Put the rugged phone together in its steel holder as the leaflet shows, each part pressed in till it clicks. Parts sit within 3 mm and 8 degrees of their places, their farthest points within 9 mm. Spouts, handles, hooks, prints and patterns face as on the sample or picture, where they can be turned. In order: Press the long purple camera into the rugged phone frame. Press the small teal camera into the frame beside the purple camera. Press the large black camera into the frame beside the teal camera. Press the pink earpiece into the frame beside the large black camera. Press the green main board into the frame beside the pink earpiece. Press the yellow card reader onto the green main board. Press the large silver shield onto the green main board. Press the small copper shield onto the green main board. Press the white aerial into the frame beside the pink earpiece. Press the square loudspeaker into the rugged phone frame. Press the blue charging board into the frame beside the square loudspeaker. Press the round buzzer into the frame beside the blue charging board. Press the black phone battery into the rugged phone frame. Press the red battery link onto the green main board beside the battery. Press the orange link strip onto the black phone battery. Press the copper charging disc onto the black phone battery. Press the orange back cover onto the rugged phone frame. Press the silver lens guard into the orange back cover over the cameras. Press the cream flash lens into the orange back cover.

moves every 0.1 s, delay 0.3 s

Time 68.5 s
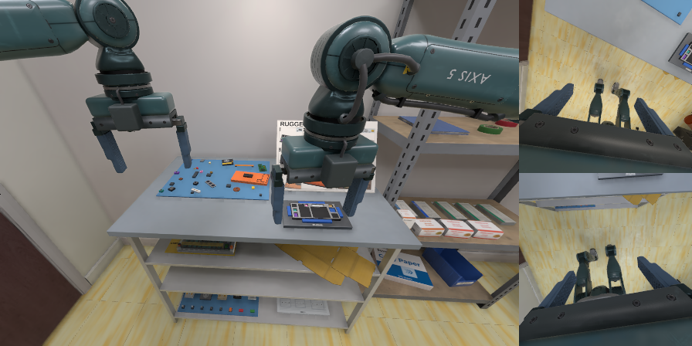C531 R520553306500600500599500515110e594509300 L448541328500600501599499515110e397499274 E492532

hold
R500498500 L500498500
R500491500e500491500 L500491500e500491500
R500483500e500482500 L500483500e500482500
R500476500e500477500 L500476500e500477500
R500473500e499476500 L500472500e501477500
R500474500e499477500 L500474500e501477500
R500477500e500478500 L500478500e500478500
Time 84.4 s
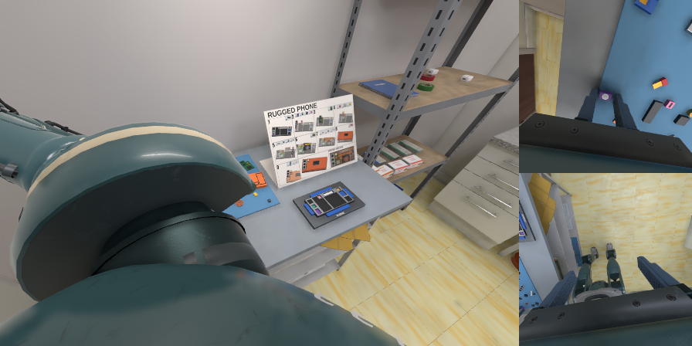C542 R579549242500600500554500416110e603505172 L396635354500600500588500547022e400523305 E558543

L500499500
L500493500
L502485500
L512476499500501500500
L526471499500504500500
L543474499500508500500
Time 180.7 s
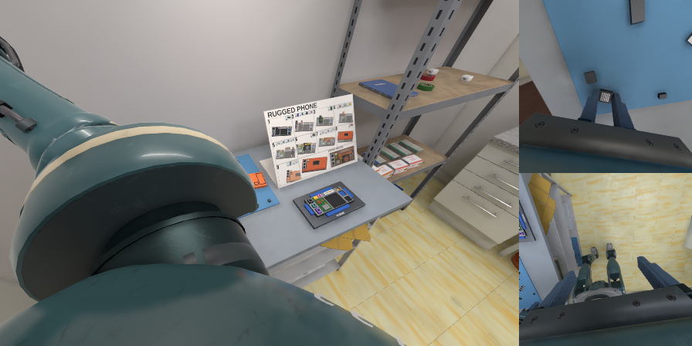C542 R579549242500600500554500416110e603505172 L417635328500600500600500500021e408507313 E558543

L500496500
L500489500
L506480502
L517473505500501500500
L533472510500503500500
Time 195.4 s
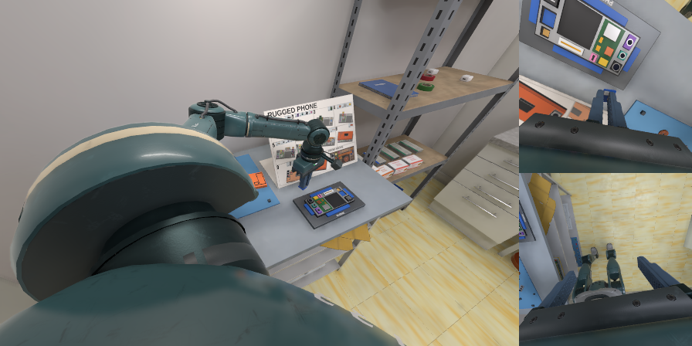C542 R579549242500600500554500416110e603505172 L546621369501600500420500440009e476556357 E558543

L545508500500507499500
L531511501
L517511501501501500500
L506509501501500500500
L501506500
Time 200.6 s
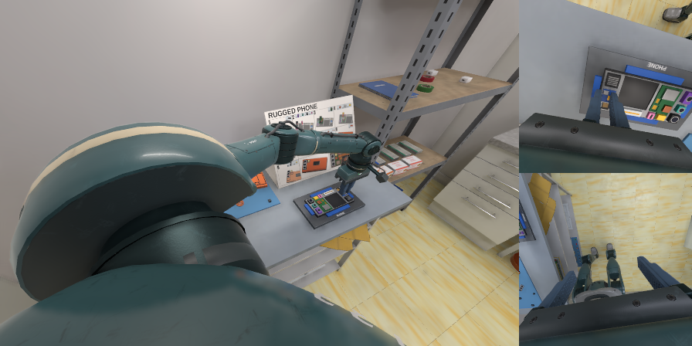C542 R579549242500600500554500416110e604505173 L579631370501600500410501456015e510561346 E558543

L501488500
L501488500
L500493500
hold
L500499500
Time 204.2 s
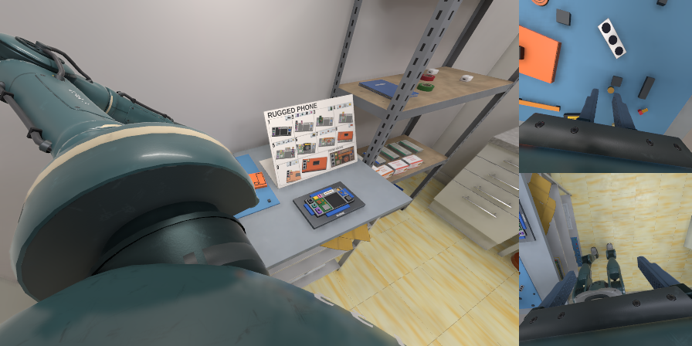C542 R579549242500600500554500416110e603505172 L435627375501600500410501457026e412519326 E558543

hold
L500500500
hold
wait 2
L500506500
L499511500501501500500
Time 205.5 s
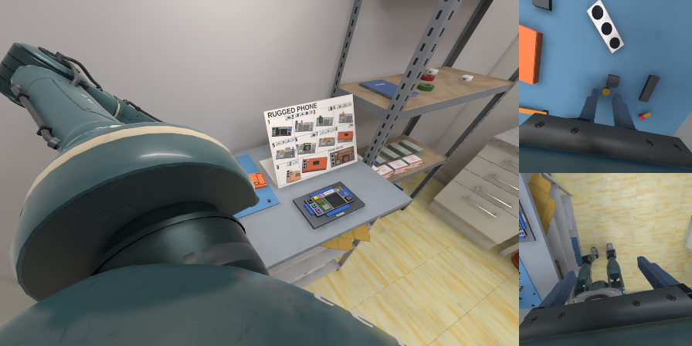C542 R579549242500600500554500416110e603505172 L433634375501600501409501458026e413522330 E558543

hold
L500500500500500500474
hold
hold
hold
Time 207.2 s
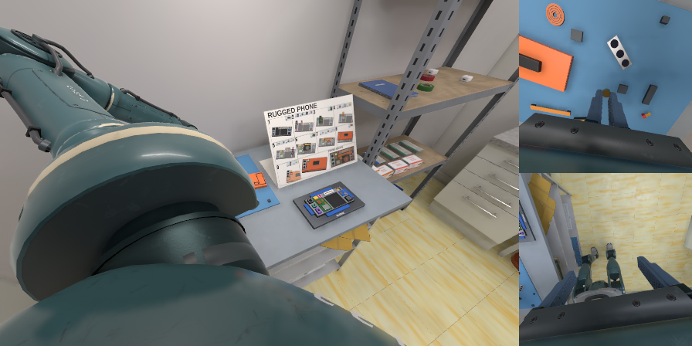C542 R579549242500600500554500416110e603505173 L450622371501600501409501458012e414517329 E558543

L568501492
L569501493
L568500496
L568500498
L568501501
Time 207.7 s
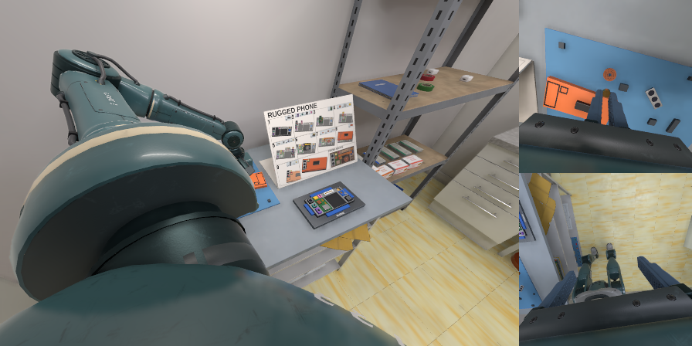C542 R579549242500600500554500416110e603505172 L485621365501600501409501458012e426530344 E558543

L569501502e553536520
L568500504e557528516
L568500507
L568501509500499500500
L567501511
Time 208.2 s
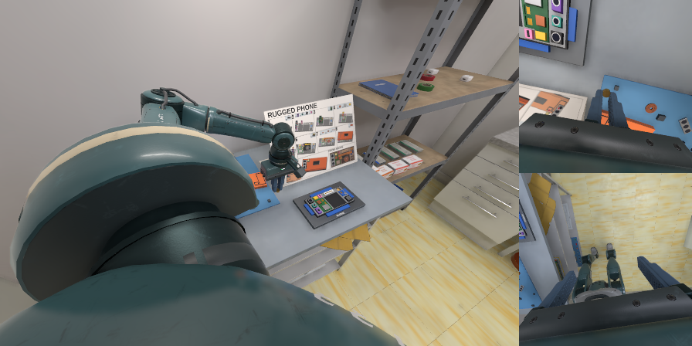C542 R579549242500600500554500416110e603505172 L521621365501600500410501457012e452549355 E558543

L566500512
L563501514
L557505514
L546509513
L531511510
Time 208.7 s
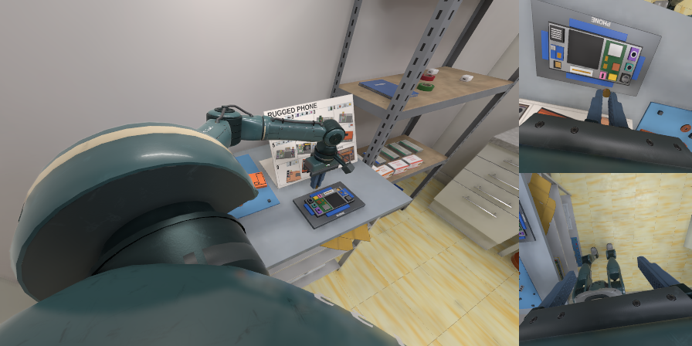C542 R579549242500600500554500416110e603505172 L555621370500600499410500456012e486558355 E558543

L516511506
L506510504
L502507502
hold
hold
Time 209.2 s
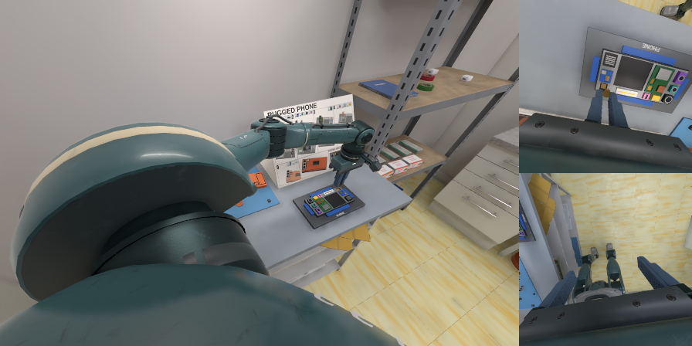C542 R579549242500600500554500416110e603505172 L573626375500600499410500456012e504560348 E558543

hold
hold
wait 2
L500504501501500500500
L500508501
L500509500
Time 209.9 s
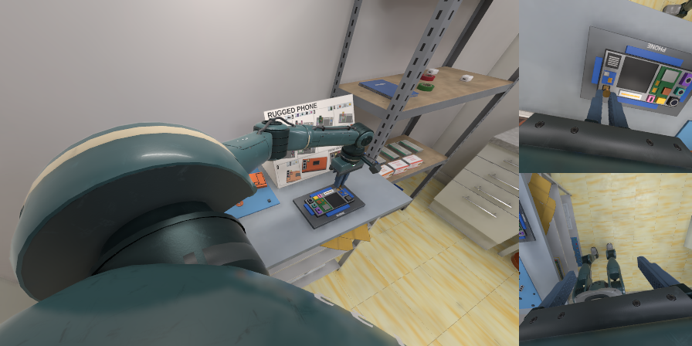C542 R579549242500600500554500416110e603505172 L574627375501600500410500456012e504560348 E558543

L500506500
L500505500
L500505500
L500507500
L500510500
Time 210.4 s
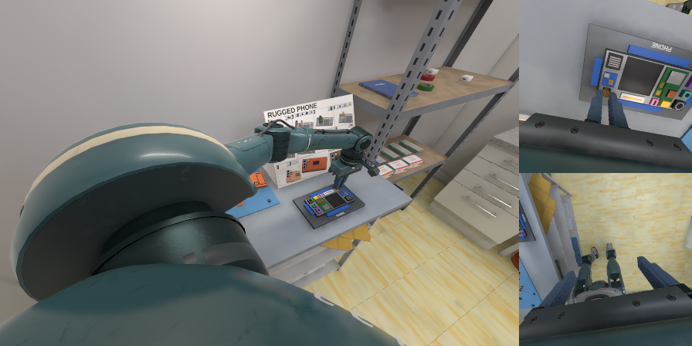C542 R579549242500600500554500416110e603505172 L574630376501600500410501456012e505562347 E558543

L500514500
L500517500
hold
hold
L499511500
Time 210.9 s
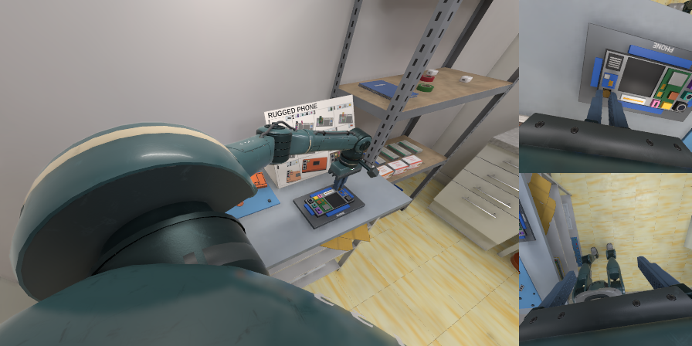C542 R579549242500600500554500416110e604505173 L574631376501600500410501456012e507562347 E558543

L499506500
L500504500
L500502500
hold
hold
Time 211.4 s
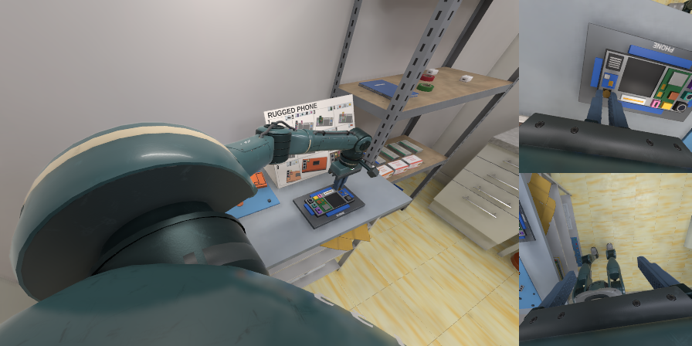C542 R579549242500600500554500416110e603505173 L574631376501600500410501456012e505562347 E558543

L500501500500500500510
L500500500500500500504
Le501495502
L500499500
L500496500
L500492500
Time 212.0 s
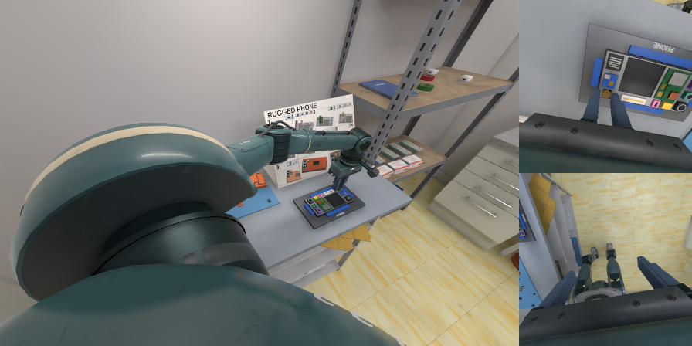C542 R579549242500600500554500416110e603505172 L574631376501600500410501456017e505561347 E558543

L500491501
L500492501
L500495500
hold
hold
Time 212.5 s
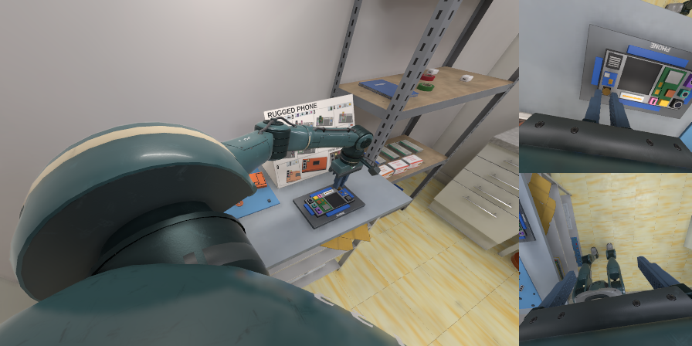C542 R579549242500600500554500416110e603505172 L574628376501600500410501456016e505560348 E558543

hold
L497495499500500500540
L492489497500500500540
L478488494500499500540
L462491491500498500540
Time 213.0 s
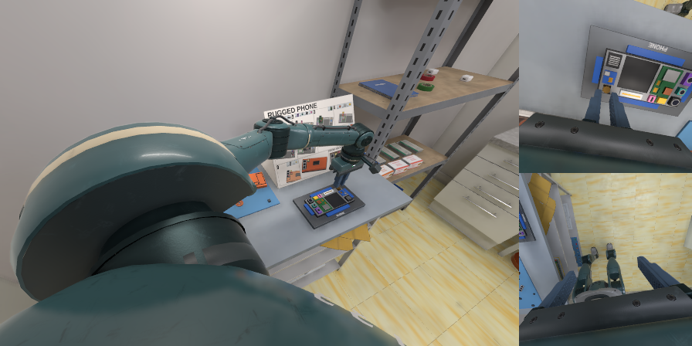C542 R579549242500600500554500416110e603505172 L573626375501600500410501456021e504559349 E558543

L446495489500497500533
L438498488500497500500
L433500489499497501500
L432500492499497501500
L432500496499497500500
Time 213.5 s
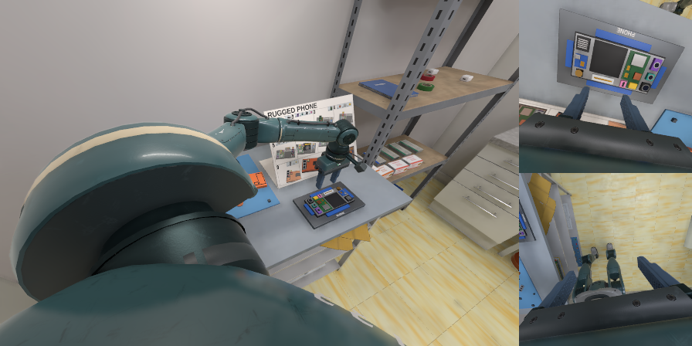C542 R579549242500600500554500416110e603505172 L553622371501600502412502453066e479557356 E558543

L432500499499496500500
L432500503499496500500
L432500506499497500500
L433500510499497500500
L434500513500497501500
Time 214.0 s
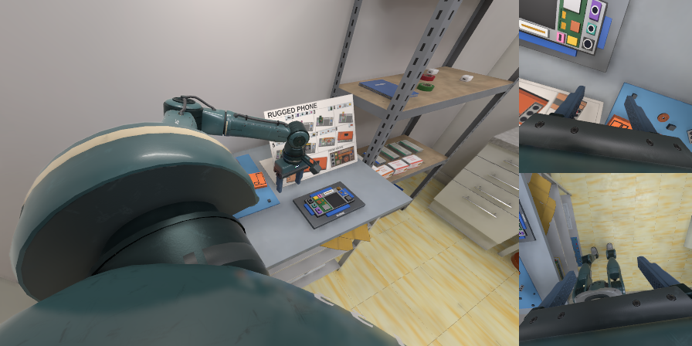C542 R579549242500600500554500416110e603505172 L517622369501600501415501448072e446547354 E558543

L436500517500497501500
L436500521500497500500e471473479
L437499525500496500500e477479481
L438500527500496500500e483483484
L439500530500497500500e488489488
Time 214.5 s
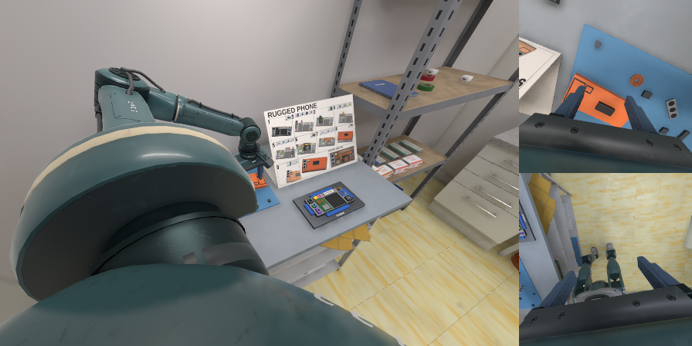C542 R579549242500600500554500416110e603505172 L483622376501600501418501443072e426530344 E558543

L442500532500497501500
L446502534500497501500
L450505534500497500500
L458509531
L469512524
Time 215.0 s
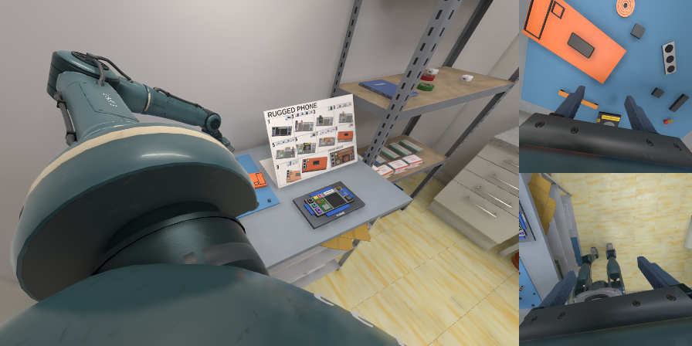C542 R579549242500600500554500416110e603505172 L452622392501600501421501438072e421525338 E558543

L481512515
L491510508
L497507503
L498504501
hold
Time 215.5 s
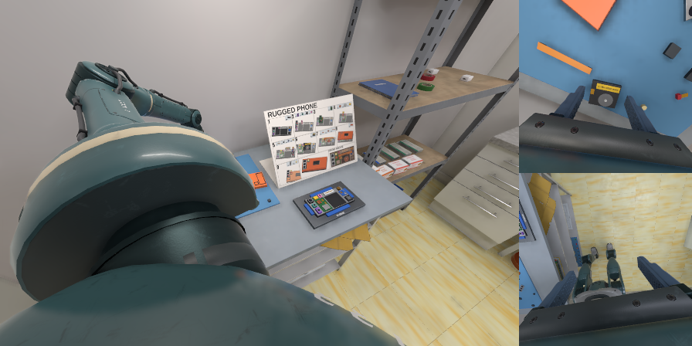C542 R579549242500600500554500416110e603505172 L438628403502600500422502437072e424530342 E558543

hold
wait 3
L500505500500499501500
L500510500
L501512500
L500510500
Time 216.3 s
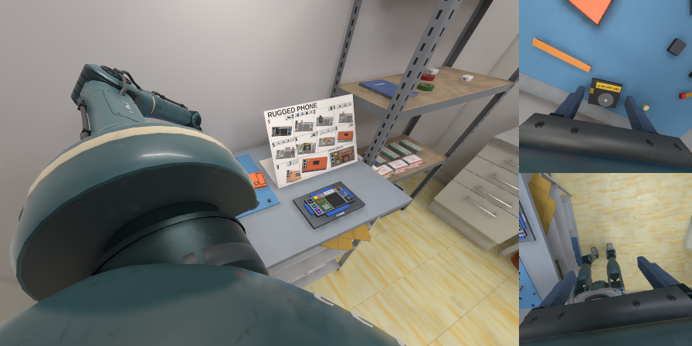C542 R579549242500600500554500416110e603505172 L437629403501600501422501437072e425531342 E558543

L500507500
L500504500
hold
hold
hold
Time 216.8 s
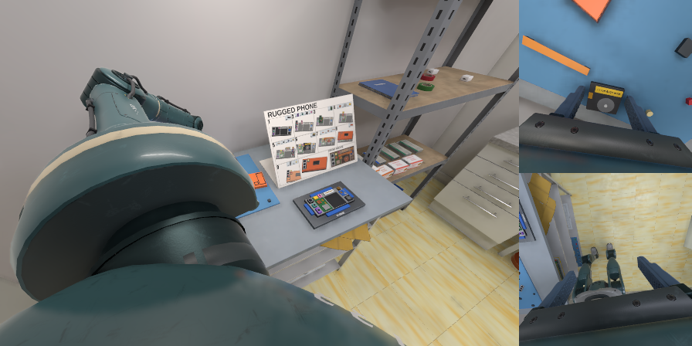C542 R579549242500600500554500416110e603505172 L438634403500600501423501436072e427533344 E558543

L500500500500500500460
L500500500500500500460
L500500500500500500460
L500500500500500500460
L500500500500500500490
L500500500500500500490
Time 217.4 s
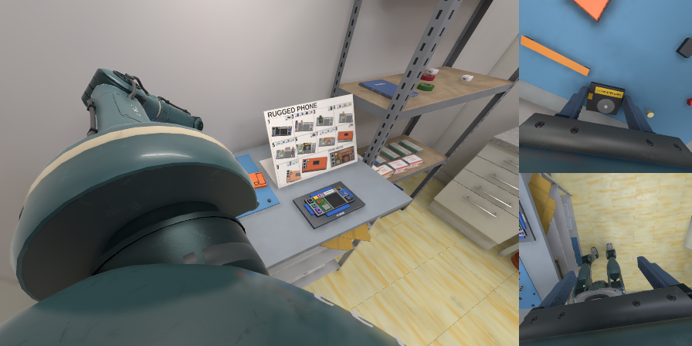C542 R579549242500600500554500416110e603505172 L438634403500600501423501436060e427533344 E558543

L500497500500500500490
L500490500
L505481497500498500500
L515473490500496500500
L528472481500488500500
L542478472500478500500
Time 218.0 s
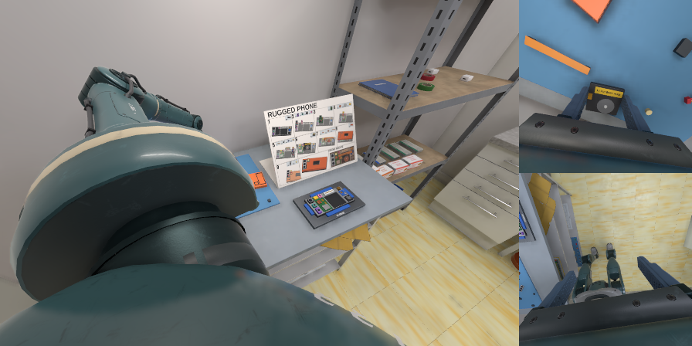C542 R579549242500600500554500416110e603505172 L438630402500600501423501436059e425531342 E558543

L551487468500469500500
L555495467500463500500
L555500469500459500500
L556501471500457499500
L558500473500456499500
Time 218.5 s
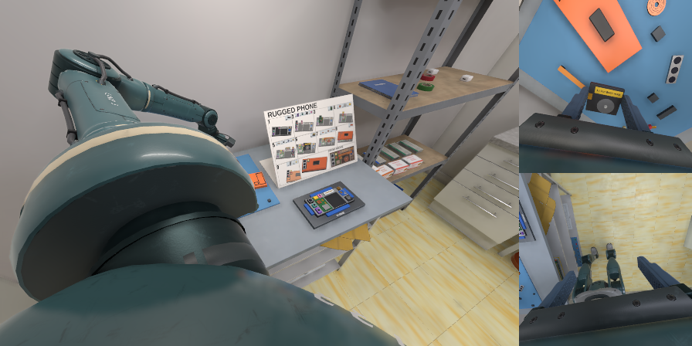C542 R579549242500600500554500416110e603505173 L460620389499600501456501410059e422524339 E558543

L560500474499456500500
L562501476499456500500
L563501478500455500500
L563500480500455500500
L563500482500455500500
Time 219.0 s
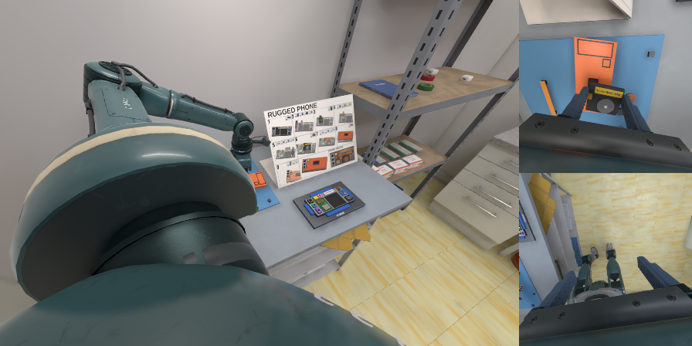C542 R579549242500600500554500416110e603505172 L490620375500600500531500405059e430533346 E558543

L564500484500455500500e546531516
L566500486501455499500e551529513
L566500489501456499500e555527509
L565501490500456500500e558524505
L564501493500456500500
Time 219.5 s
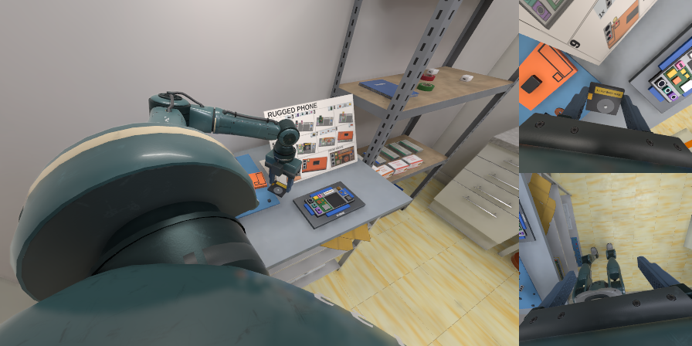C542 R579549242500600500554500416110e603505172 L524620366500600500590500457059e451550355 E558543

L562501495501458499500
L558503496501464499500
L547507498501474499500
L534511500501483500500
L519511501
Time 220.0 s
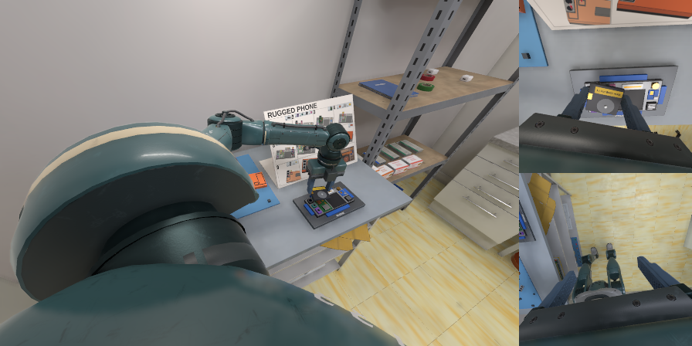C542 R579549242500600500554500416110e603505172 L556621363501600499596499529059e481561355 E558543

L508509501500497499500
L502506500
L501503500
hold
L500500500
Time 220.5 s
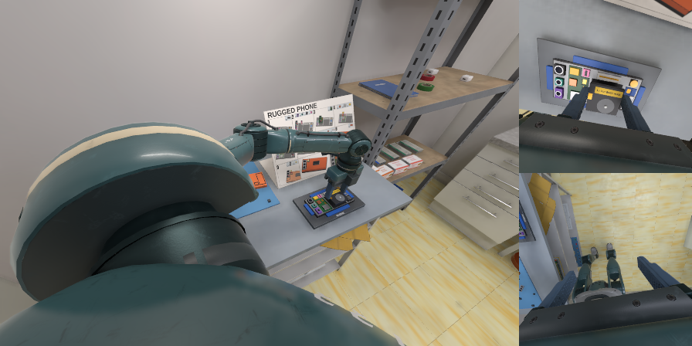C542 R579549242500600500554500416110e603505172 L566626363501600500590499544059e492564351 E558543

hold
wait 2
L499504500
L499507501
L499508501
L500506500
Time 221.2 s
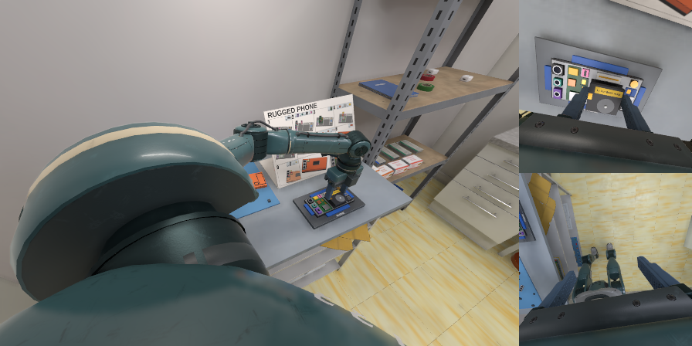C542 R579549242500600500554500416110e603505172 L566627363502600500590499544059e492564351 E558543

L500505499
L500504500
L500506500
L500510500
L499513500
